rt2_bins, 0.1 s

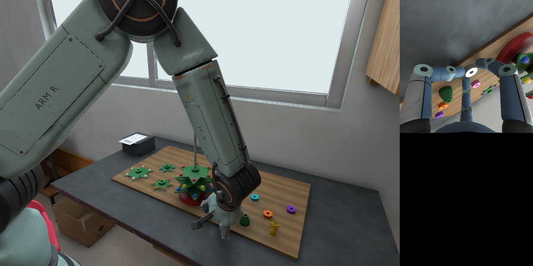R 390 -176 21, 37 36 -86, 63 59 51, 29, tips 0 -12 132, 25 14 147, -24 14 147. Base. Camera -35 -435 482, 73 58 -36, 62 -78 0

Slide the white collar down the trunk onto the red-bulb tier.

0 128 128 128 128 128 128 209 128 128 128 127 128 128 129 127 128 128 128 128
